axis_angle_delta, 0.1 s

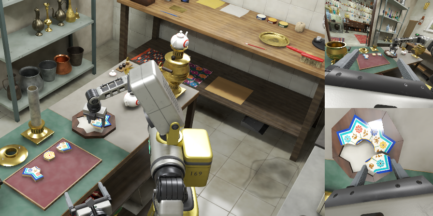R 344 -504 65, -7 -23 -97, -95 31 -1, 66. L 347 197 336, 39 -92 -7, -92 -39 2, 110. Base. Camera 247 1175 1461, -11 -79 -60, -99 7 9

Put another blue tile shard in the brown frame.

right position: 0.0 -0.2 -0.4; rotation: -0.39 -0.31 0.87 0.2; gripper: 5.6
left position: 0.0 0.0 0.0
base: 0.0 0.0 0.0
